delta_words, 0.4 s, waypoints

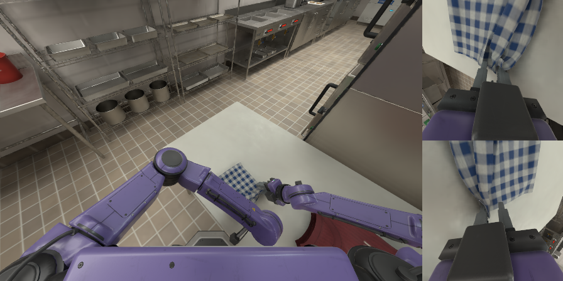R 236 657 232, -31 84 45, -48 -54 69, 26. L 97 657 148, -31 84 45, 48 54 -69, 26. Base. Head 0 52. Camera 687, 0 79 62, 100 0 0

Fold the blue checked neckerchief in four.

R right 34 down 5 near 49 tipnear 23 tipright 16 L right 33 down 6 near 46 tipnear 23 tipright 16 B500500500
